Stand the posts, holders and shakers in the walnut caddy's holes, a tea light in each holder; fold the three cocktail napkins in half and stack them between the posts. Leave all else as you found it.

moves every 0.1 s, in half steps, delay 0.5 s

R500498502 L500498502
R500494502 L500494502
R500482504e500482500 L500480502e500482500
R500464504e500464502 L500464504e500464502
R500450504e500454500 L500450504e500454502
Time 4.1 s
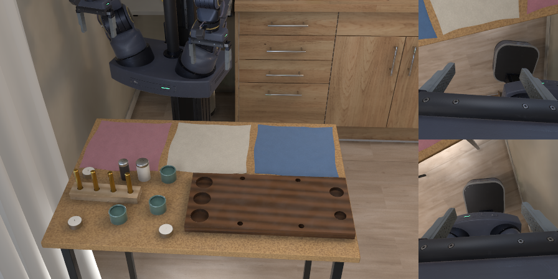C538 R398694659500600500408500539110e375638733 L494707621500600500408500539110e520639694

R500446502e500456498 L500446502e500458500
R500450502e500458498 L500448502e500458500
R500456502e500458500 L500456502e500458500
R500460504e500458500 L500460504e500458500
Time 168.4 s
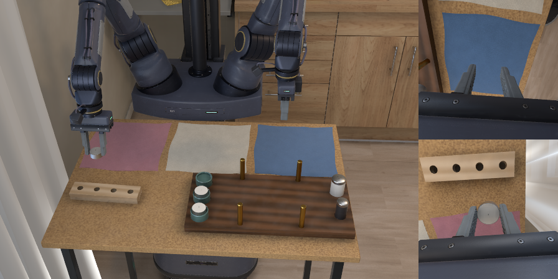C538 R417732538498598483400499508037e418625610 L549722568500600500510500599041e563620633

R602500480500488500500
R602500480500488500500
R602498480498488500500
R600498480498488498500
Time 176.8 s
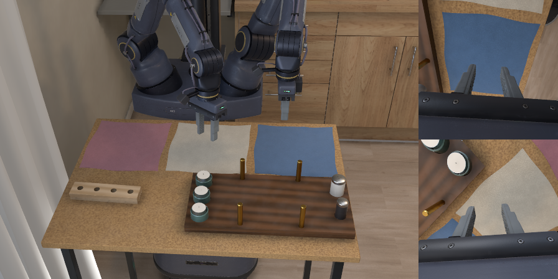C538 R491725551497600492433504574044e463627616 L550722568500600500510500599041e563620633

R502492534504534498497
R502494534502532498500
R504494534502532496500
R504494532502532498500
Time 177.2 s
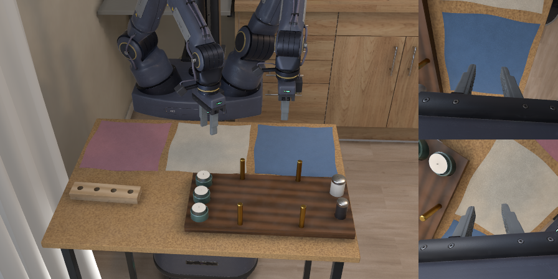C538 R493724559497600495456504590044e464626622 L549722568500600500510500599041e563620633

R504492532502532498500
R502494530502530498500
R502494528502528498500
R500496522502522498500
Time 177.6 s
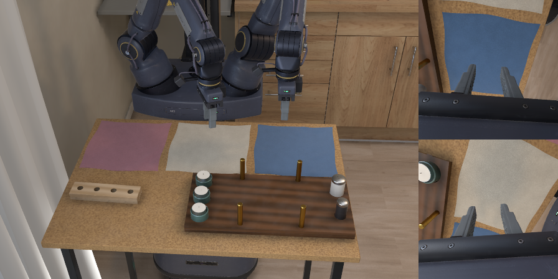C538 R493723565498600497477502597041e465624627 L550722568500600500510500599041e563620633

R500496518502516498500
R500496514502512498500
R500496510500508500500
R498498506500504500500
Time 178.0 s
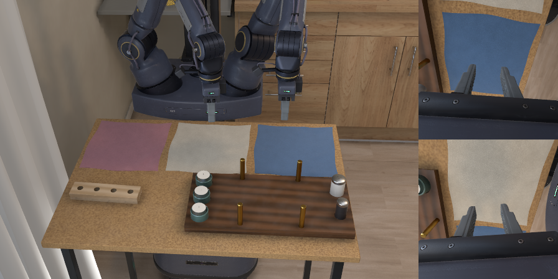C538 R494722571499600499499501600041e465623632 L549722568500600500510500599041e563620633

hold
hold
hold
B500504500
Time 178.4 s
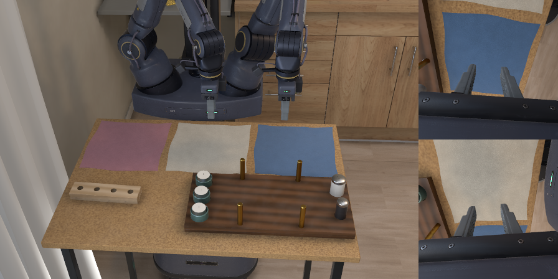C538 R495721573500600500509500600041e465622634 L550722568500600500510500599041e563620632

B500515500
B500531500
B499545500
B499553500
B499555501
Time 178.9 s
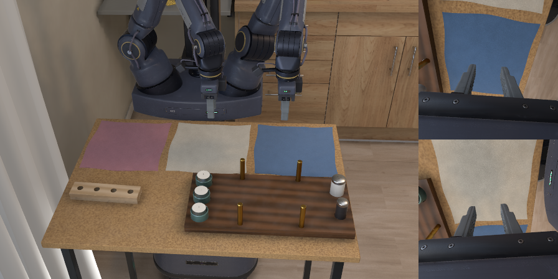C538 R495721573500600500510500600041e466622634 L550722568500600500510500599041e563620632

B499551501
B499542500
B500527500
B500512500
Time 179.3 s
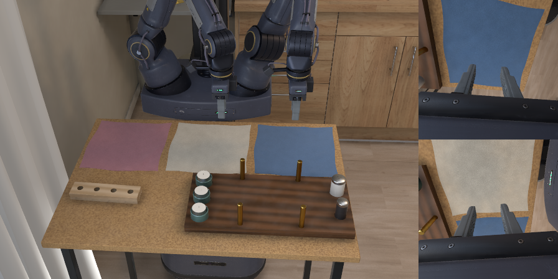C538 R513721572500600500510500600041e483622632 L567722567500600500510500599041e581620631

hold
hold
hold
hold
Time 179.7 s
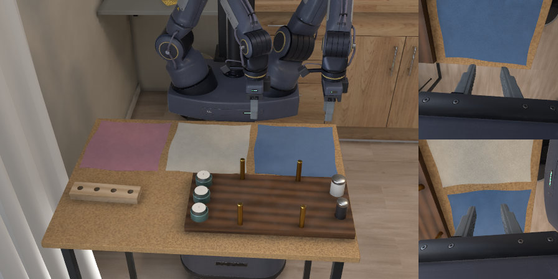C538 R531721570500600500509500600041e501622631 L586722565499600500510500600041e599620630

hold
hold
hold
R498508502 L498508502
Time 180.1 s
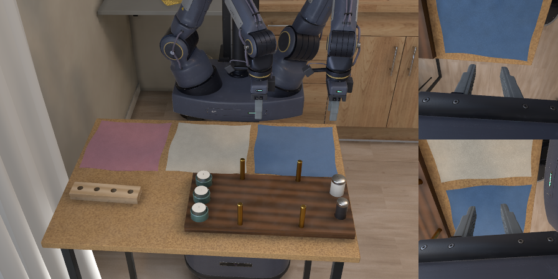C538 R530721570501600500510500600041e501622631 L585721565500600500510500599041e599620630

R500520502 L500520502
R500536502 L500534502
R498548502 L498546500
R498562502 L498562500
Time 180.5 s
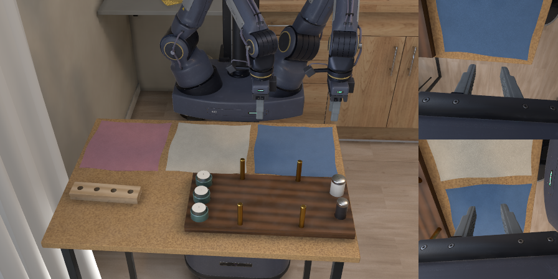C538 R531721570500600500509500600041e501622631 L586722565500600500510500600041e599620630

R500574502 L500574502
R500576502 L500574500
R498572504 L498570502
R498558504 L498556502
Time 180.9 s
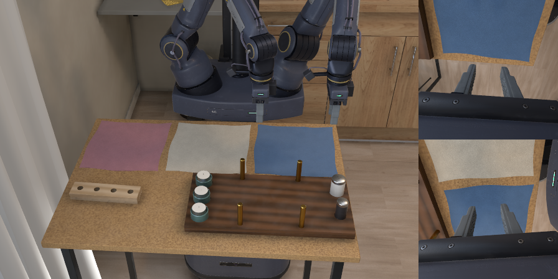C538 R531727570500600500510500600041e504624628 L586727565500600500510500600041e601621625

R498548502 L498546502
R500534502 L498534502
R498524502 L498522502
R498510502 L498508502
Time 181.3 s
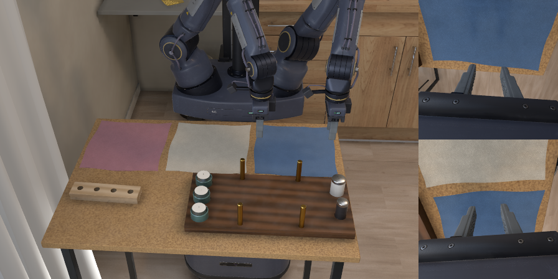C538 R531745570500600500510500600041e511630621 L586745565500600500510500600041e604626612

L498502502
hold
hold
hold
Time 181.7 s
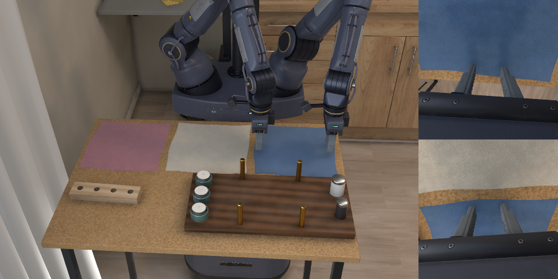C538 R532753570500600500509500600041e514634617 L586753565500600500510500599041e605630605

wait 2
L498496502
hold
L498498502
hold
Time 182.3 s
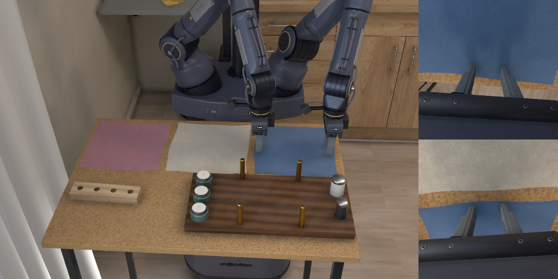C538 R531753570500600500509500600041e514634617 L586753565500600500510500600041e605630605

hold
R498500502
R498502502 L498502502
R498504502 L498504502
R498504502 L498504502
R498504502 L498502502
R498504502 L498502502
R500504502 L498502502
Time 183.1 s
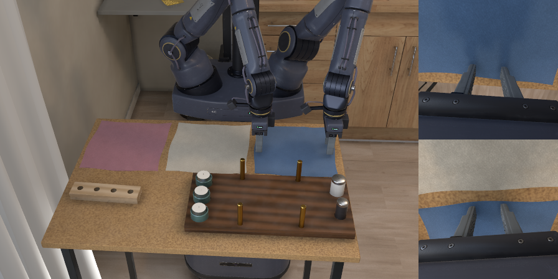C538 R531754570500600500509500600041e514634617 L586753565500600500510500600041e605630605

R500504502500502500497
hold
R498504502500500500500 L498498500500500500497
hold
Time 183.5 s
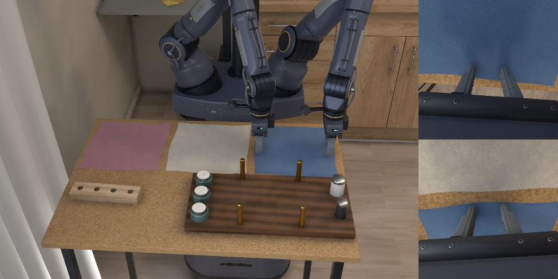C538 R531755570500600500509500600041e514635616 L586754565500600500510500600041e605630604

hold
L500498502500500500509
hold
R498502504500500500503
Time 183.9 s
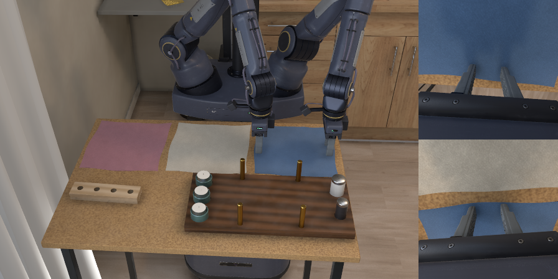C538 R531755570500600500510500599038e514635616 L586755565500600500510500600041e605630603

L498500502
hold
hold
R498504502500500500497
